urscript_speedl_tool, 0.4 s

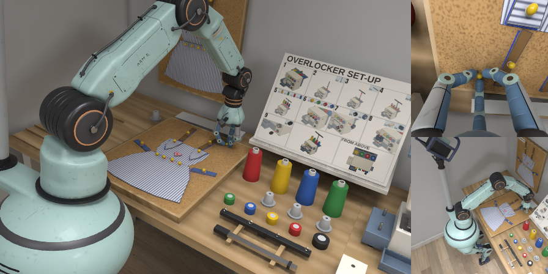R 140 653 1134, -1 100 0, -59 0 81, 13, tips 0 -14 146, 13 7 147, -13 8 146. Base. Camera 668, 5 49 87, 100 -9 0

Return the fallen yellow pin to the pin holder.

speedl(in_tool([0.000, 0.000, 0.000, 0.00, 0.01, -0.04]), a=5)
rq_move(241)
set_thumb([0.000, 0.013, 0.000])
set_index([-0.012, -0.006, 0.000])
set_middle([0.011, -0.005, 0.000])
set_base([0.000, 0.000, 0.000])
